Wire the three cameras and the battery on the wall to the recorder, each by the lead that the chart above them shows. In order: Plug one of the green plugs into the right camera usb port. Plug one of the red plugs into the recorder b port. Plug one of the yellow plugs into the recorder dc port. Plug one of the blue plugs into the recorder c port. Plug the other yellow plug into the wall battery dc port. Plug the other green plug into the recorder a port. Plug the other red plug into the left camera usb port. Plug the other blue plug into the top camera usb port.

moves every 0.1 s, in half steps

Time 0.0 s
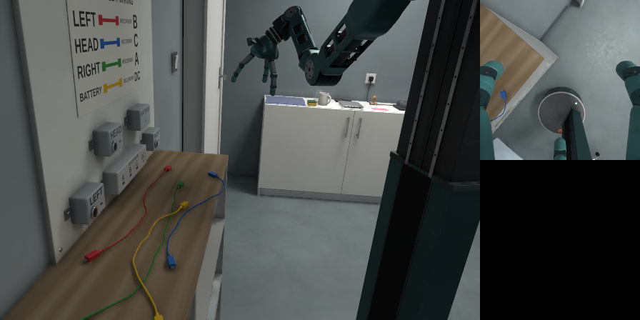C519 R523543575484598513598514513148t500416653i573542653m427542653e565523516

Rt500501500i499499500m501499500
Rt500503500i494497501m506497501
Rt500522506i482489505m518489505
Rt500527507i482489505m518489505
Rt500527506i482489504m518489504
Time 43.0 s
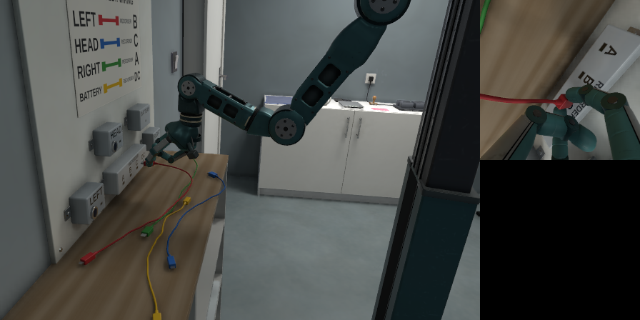C519 R449590488432573499427432499025t500530606i515509650m486508649e537554474

hold
hold
R500504494
R498510487
R495518477
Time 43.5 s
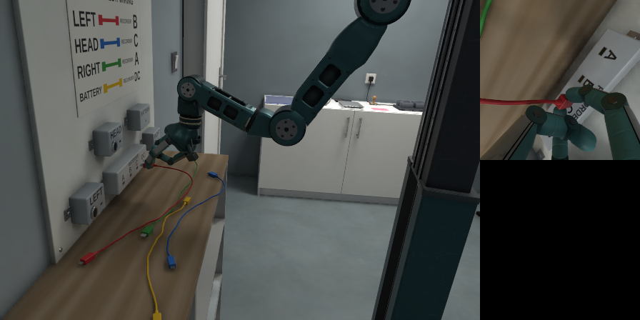C519 R449591487432573499427432499025t500530606i515509650m486508649e537554473

R492520472502502501500
R491522470
R488520471501502503500
R485514481
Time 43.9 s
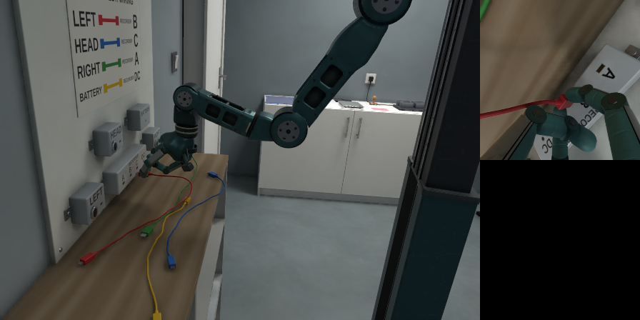C519 R446595481431572500428431499025t500530606i515509650m486508649e537554471

R484506491
hold
R496500501
hold
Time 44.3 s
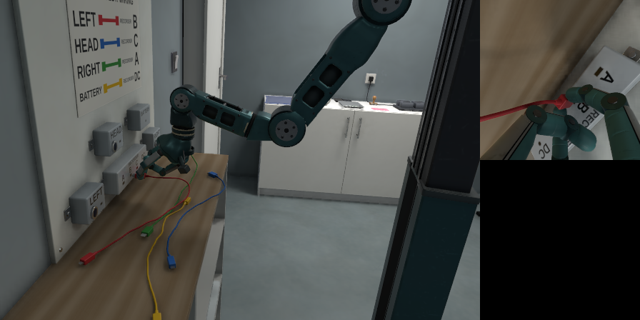C519 R445596480431572500428431499025t500530606i515509650m486508649e536554470

hold
R498498499
R496500499501498503500
R492500498
R492500499
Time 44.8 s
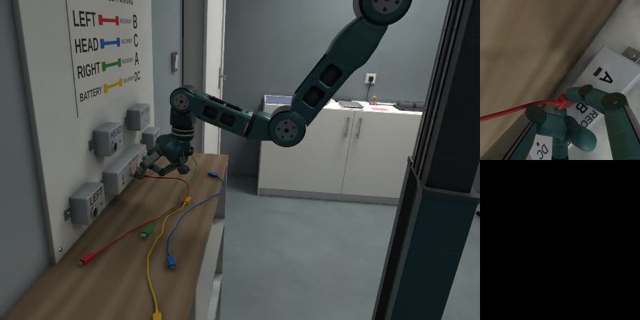C519 R444596480430572500428430498025t500530606i515509650m486508649e536554470

R489498501
R489500501
R489500501
hold
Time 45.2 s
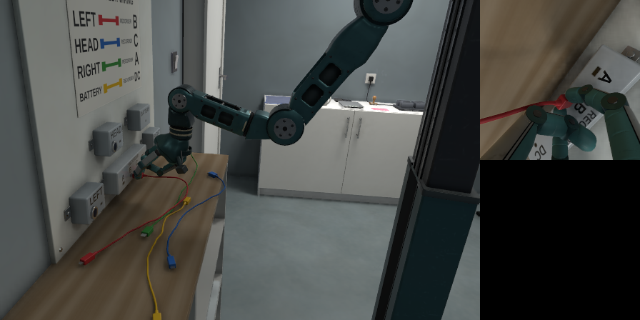C519 R443596480430572500428430498025t500530606i515509650m486508649e534553470

hold
hold
R489502501
R485502502
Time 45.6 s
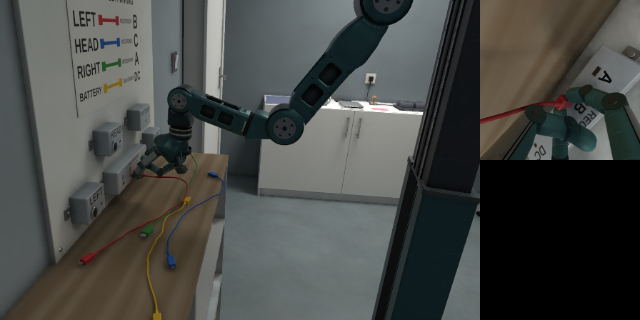C519 R443596480430572500428430498025t500530606i515508650m486508649e534553470

R480500502
R477500501
R475502500
R473504500t500499499
